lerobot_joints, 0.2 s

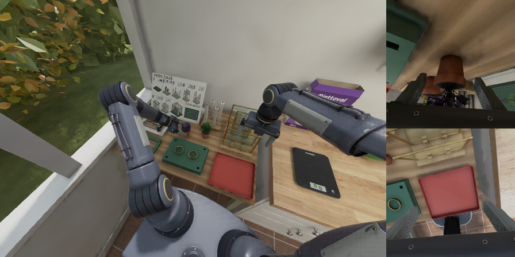R joints -27 30 6 86 -20 76 40, 445 -34 283, 0 0 -100, 0 -100 0, 110. L joints 41 42 1 93 44 44 -129, 499 361 52, 44 -56 -71, 78 62 0, 80. Torso joints 531. Base. Camera 40 38 740, 56 30 -77, 48 -88 0
{"right_j1.pos": -27.2, "right_j2.pos": 30.0, "right_j3.pos": 6.0, "right_j4.pos": 86.5, "right_j5.pos": -20.4, "right_j6.pos": 75.8, "right_j7.pos": 39.9, "right_grip.pos": 100, "left_j1.pos": 41.1, "left_j2.pos": 41.9, "left_j3.pos": 0.8, "left_j4.pos": 93.1, "left_j5.pos": 44.3, "left_j6.pos": 44.2, "left_j7.pos": -129.3, "left_grip.pos": 73, "t1.pos": 531.3, "forward.pos": 0.0, "left.pos": 0.0, "turn_left.pos": 0.0}

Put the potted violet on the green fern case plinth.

{"right_j1.pos": -27.2, "right_j2.pos": 30.0, "right_j3.pos": 6.1, "right_j4.pos": 86.5, "right_j5.pos": -20.4, "right_j6.pos": 75.8, "right_j7.pos": 39.9, "right_grip.pos": 100, "left_j1.pos": 40.4, "left_j2.pos": 44.7, "left_j3.pos": 2.0, "left_j4.pos": 92.6, "left_j5.pos": 45.3, "left_j6.pos": 41.4, "left_j7.pos": -130.1, "left_grip.pos": 73, "t1.pos": 531.3, "forward.pos": 0.0, "left.pos": 0.0, "turn_left.pos": 0.0}
